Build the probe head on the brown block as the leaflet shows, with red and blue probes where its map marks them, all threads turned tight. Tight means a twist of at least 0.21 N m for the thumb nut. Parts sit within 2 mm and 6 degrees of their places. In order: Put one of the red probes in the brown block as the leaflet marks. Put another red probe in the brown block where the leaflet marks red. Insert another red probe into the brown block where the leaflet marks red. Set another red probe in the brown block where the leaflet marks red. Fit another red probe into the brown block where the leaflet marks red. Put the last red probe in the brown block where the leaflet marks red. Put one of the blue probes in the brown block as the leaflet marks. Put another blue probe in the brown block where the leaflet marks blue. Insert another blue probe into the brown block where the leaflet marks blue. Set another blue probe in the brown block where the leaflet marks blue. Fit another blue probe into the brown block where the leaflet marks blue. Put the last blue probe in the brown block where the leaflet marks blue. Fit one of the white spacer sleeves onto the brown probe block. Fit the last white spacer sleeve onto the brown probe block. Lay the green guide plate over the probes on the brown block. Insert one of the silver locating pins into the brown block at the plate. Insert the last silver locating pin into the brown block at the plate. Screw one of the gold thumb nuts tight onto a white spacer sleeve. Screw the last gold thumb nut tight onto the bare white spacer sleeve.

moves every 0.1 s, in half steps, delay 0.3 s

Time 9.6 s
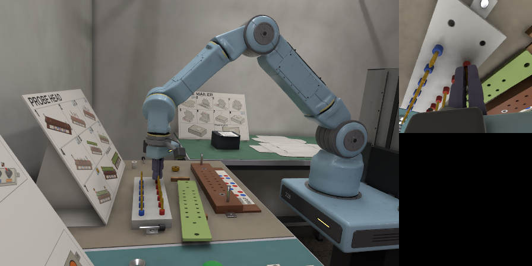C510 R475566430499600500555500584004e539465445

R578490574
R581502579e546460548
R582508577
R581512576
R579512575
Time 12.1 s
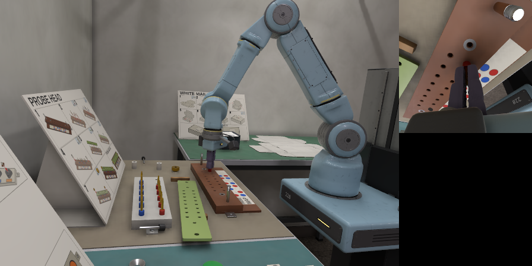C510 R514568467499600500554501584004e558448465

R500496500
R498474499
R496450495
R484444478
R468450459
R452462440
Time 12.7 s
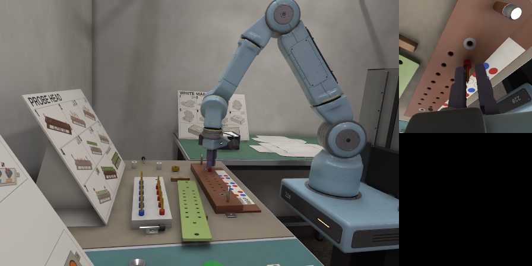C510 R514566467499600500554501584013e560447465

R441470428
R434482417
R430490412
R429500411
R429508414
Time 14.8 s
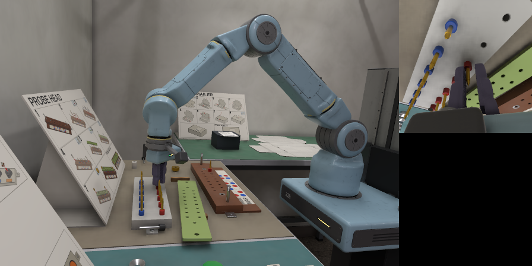C510 R477568422499600500554501584013e538466441

hold
hold
R501496498
R501482498
R503468502
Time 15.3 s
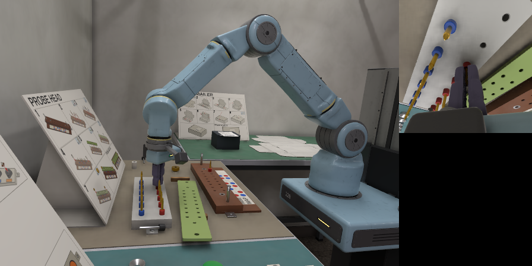C510 R477568422499600500555501584004e538466441

R516464519
R532470541
R550480564
R562486577
R569494585
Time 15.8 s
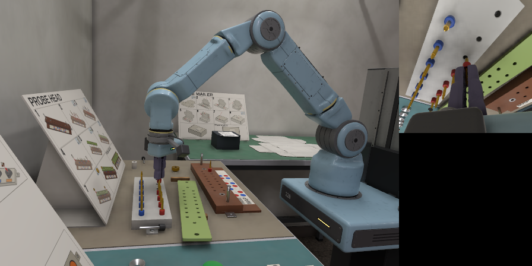C510 R478563423499600500555501584003e541463442

R573502587
R571508586
R566510580
R556510570
R543508553
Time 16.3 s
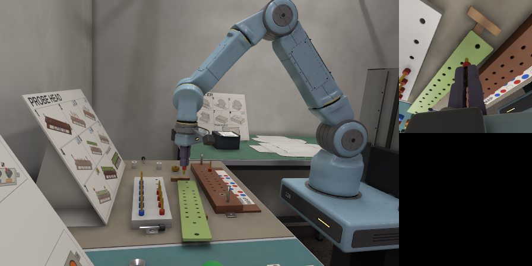C510 R495560444499600500555501584003e553451453

R524508528
R507506507
hold
hold
hold
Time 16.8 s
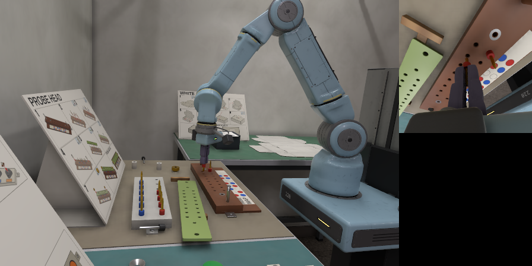C510 R508562460499600500555501584003e559447461

R500512500
R500522500
R500526500
R500522500
R500514500
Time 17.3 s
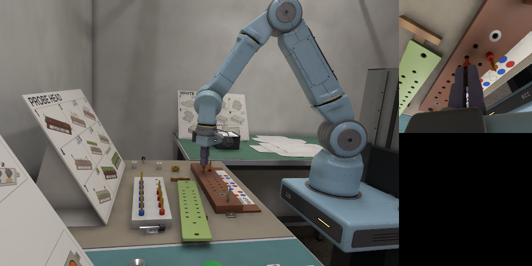C510 R508565460499600500555501584003e558448461

hold
hold
R500500500500498500510
R500500500500498500507
hold
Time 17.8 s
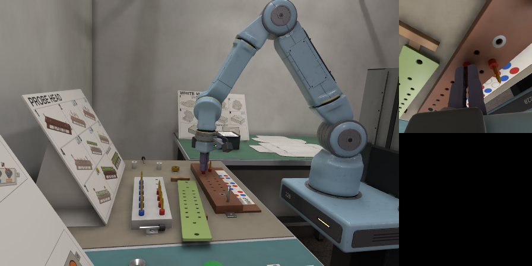C510 R508568460499600500555501584003e555450461

hold
R500494500
R500470497
R496446492
R480440466
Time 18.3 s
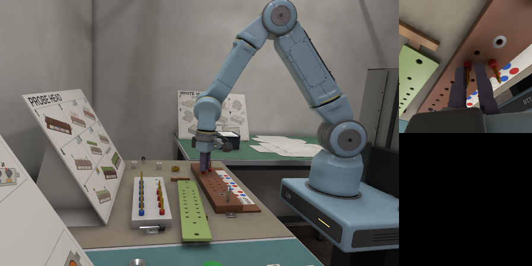C510 R508568460499600500554501584013e555450461

R460450436
R448466415e487510466
R443484409
R439496404
R440504405
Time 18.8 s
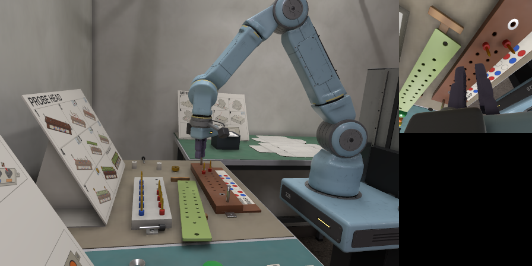C510 R502555450499600500554501584013e560446457

R440508405
R444516407500502500500
R449526416
R458536432
R475542462
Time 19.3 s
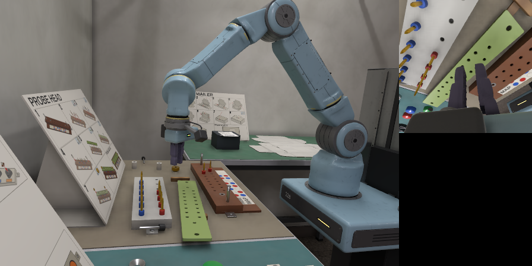C510 R486555424499600500554500584013e550454445

R493542490
R500536503
R500528503
R500514503
R502506501
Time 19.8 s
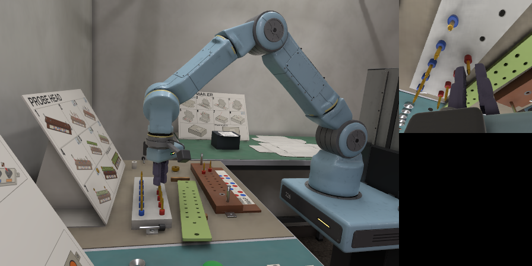C510 R479565412499600500555500584013e541465436

hold
hold
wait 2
R500500500500500500487
hold
hold
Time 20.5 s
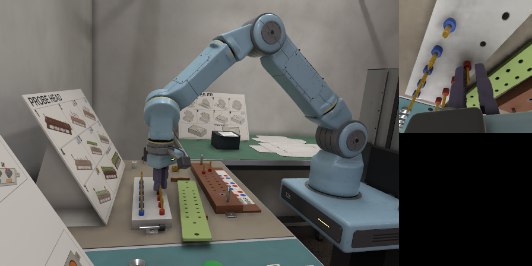C510 R479568413499600500555501584013e539467436

hold
hold
hold
R500490500
R500474500
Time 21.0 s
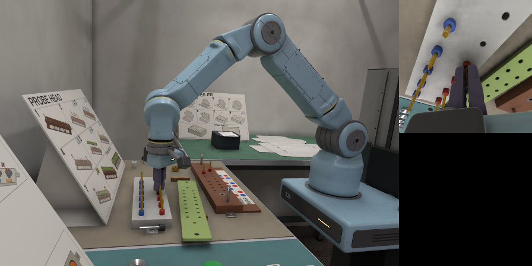C510 R479568413499600500555501584004e539467436

R507464510
R524468528
R542476548
R559484565
R568492577
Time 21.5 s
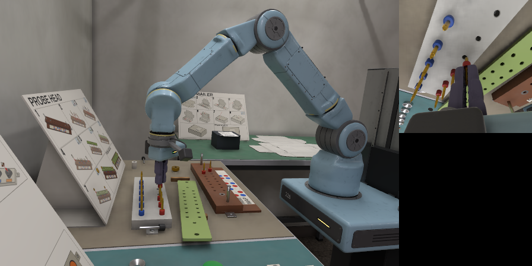C510 R480563414499600500555501584003e542464437

R572500582
R572506582
R572510582
R563510570e529478541
R550510556e521484535
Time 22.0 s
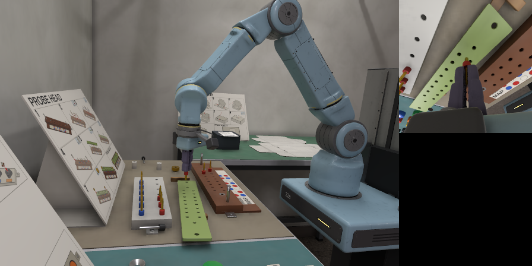C510 R497560433499600500555501584003e552452447

R533508536
R514506515
R502504504
hold
R500500500500498500500
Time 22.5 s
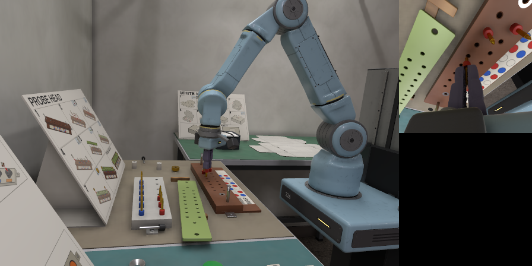C510 R511563448499600500555501584003e559447456

hold
hold
R500510500
R500520500
R500526500
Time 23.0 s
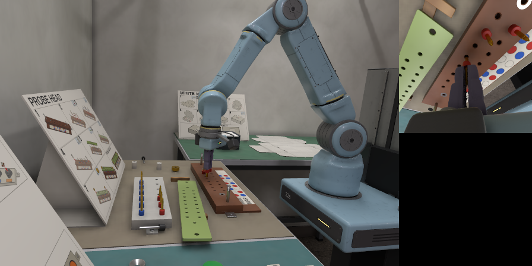C510 R511563449499600500554500584003e559447456

R500522500
R500512500
R500504500
hold
hold
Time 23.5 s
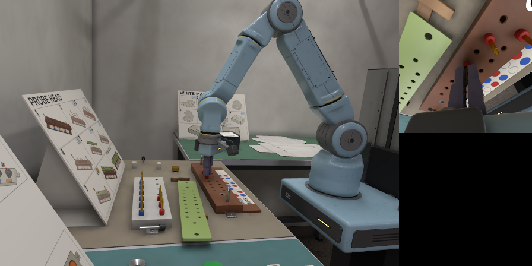C510 R511568448499600500554500584003e556449456

R500500500500500500510
R500500500500500500507
hold
hold
R500484500
R500456497
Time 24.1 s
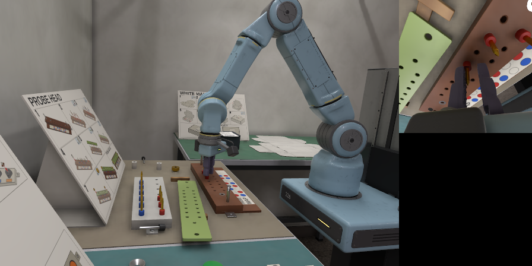C510 R511568448499600500554500584014e556449456

R489440482
R470444456
R453458432
R445474416
R438488408
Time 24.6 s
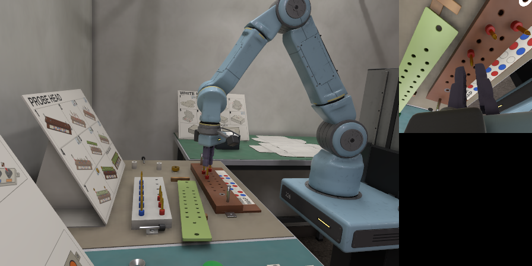C510 R509559446499600500554500584013e561446455

R436498404
R437506407
R438514405
R442524416
R451532428
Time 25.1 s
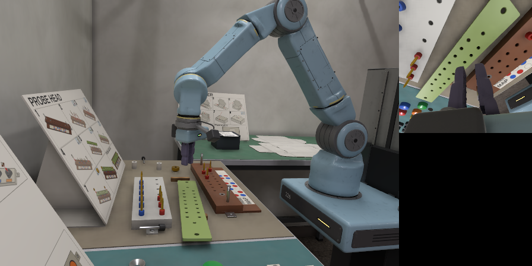C510 R493554422499600500554500584013e555451445

R466540451
R485544479
R497540500499502502500
R502532504
R502520501
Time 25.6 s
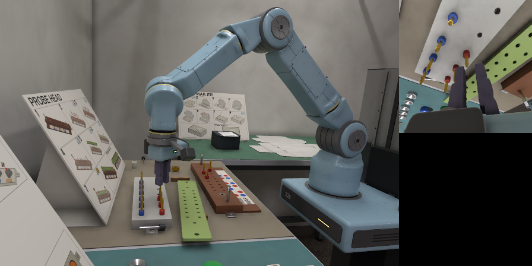C510 R481562403499600500554500584013e543464432

hold
hold
hold
hold
R500500500500500500487
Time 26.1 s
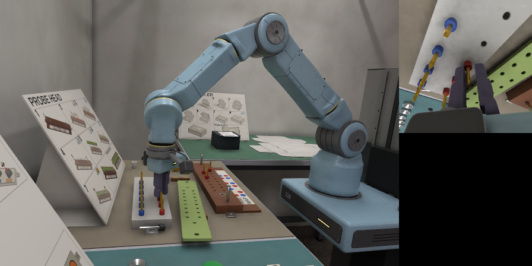C510 R481568404499600500555501584013e540467431

hold
hold
R500500500
hold
hold
R500488500
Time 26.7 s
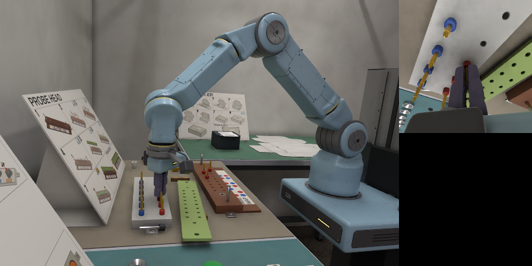C510 R481568404499600500555501584004e540467431

R500468500
R512458514
R536462539
R557474561e540448544
R569486575
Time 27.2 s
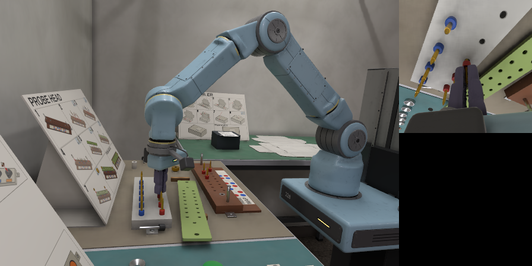C510 R481565404499600500555501584003e541466432

R576498582
R577506581501498498500
R578510584
R578510584
R571510576
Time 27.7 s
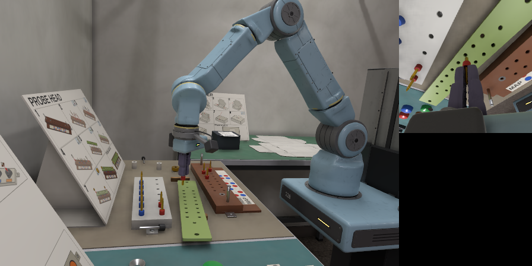C510 R496559420499600499555501584003e553453442

R564510569
R546510548
R520506520
R505504506
hold
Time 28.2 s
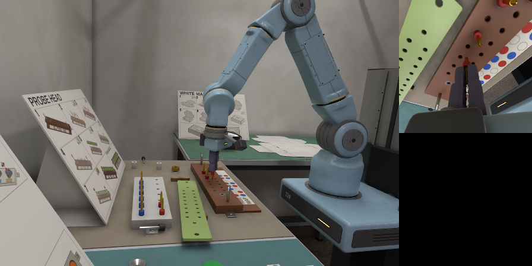C510 R516562442499600500554501584003e563445452

hold
hold
hold
R498512499
R498522499
R498526499
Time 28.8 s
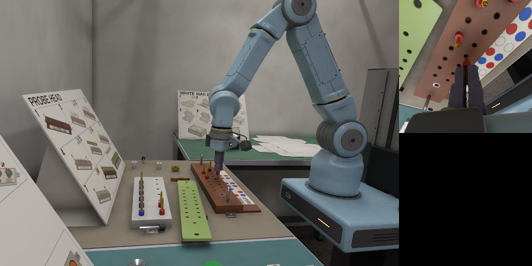C510 R519563444499600500554500584003e564444454

R500522500
hold
hold
R500502500
hold
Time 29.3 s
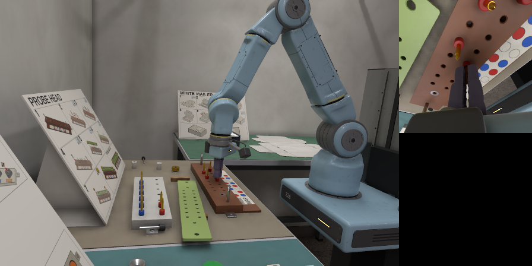C510 R519568444499600500554500584004e560447453

R500500500500500500510
R500500500500500500507
hold
hold
R500496500
R498472499
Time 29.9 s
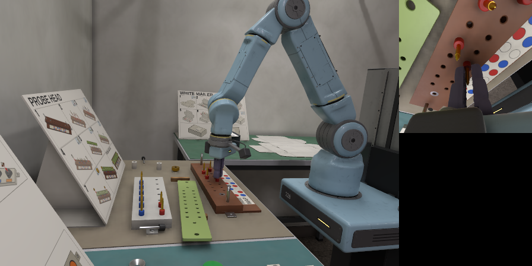C510 R519568444499600500554500584013e559447453

R495448494
R483442475
R468450455
R452460433
R442468421
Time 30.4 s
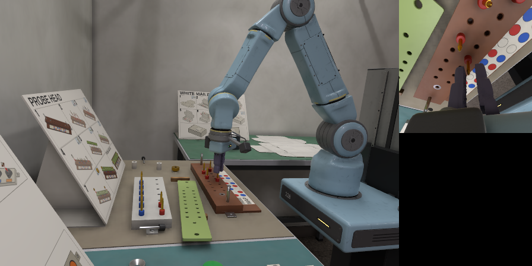C510 R518562444499600500554500584013e564444453

R434480410
R434490407e457532464
R434500407
R434508410
R437516413
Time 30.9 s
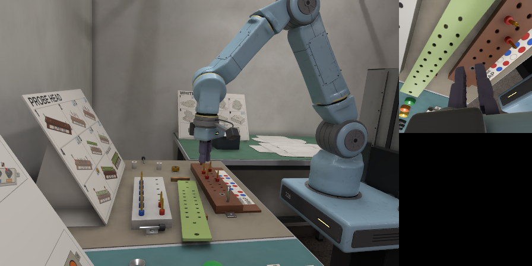C510 R505552426499600500554500584013e562446445

R441526418499502502500
R451534435
R462538450
R480542476
R495546494
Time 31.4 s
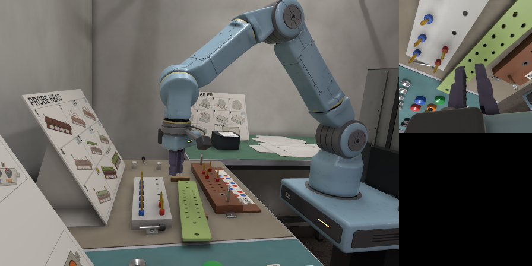C510 R488555401500600500554500584013e548459433

R500540503
R502530504
R502514501
hold
R500500500
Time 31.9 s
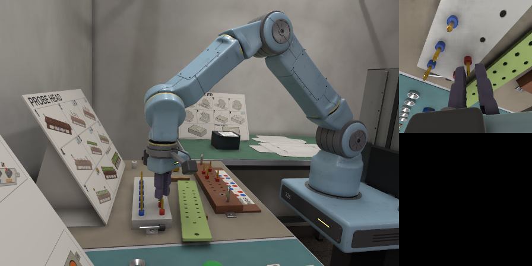C510 R483566395499600500555500584013e541468427

hold
R500500500500500500487
R500500500
hold
hold
hold
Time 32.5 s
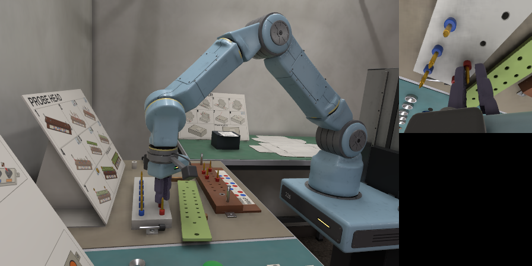C510 R483568395499600500555501584011e541468427

hold
R500496500
R500478500
R503460502
R524456522
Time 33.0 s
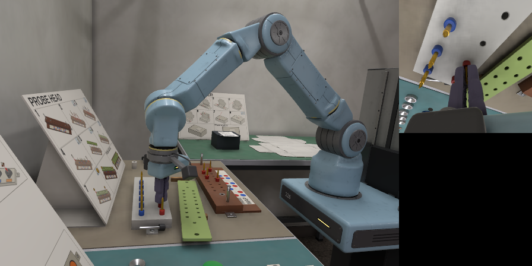C510 R483568395499600500555501584003e541468427

R546468546
R566478565
R576492575
R580502578
R580508580
